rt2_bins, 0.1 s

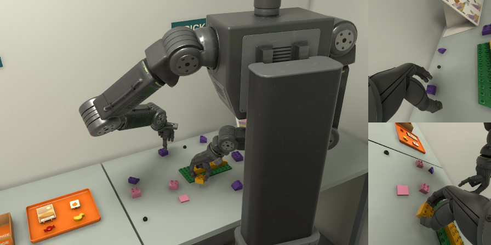R 237 124 52, 0 0 -100, 61 79 0, 26, tips 12 19 104, 20 57 105, 6 58 105, -8 34 51, -18 34 46. L 442 199 92, 0 -1 -100, -87 49 0, 54, tips 12 -6 105, 20 -72 106, 5 -73 105, -8 -34 56, -18 -33 50. Base. Camera -761 405 817, 86 -20 -46, -24 -97 -3

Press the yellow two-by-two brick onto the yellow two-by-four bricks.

0 136 127 133 128 128 116 220 128 128 128 128 128 128 128 128 128 128 128 126 128 128 127 128 128 128 128 128 128 83 128 128 128 128 128 128 128 128 128 128 128 128 128 128 128 128 128 128
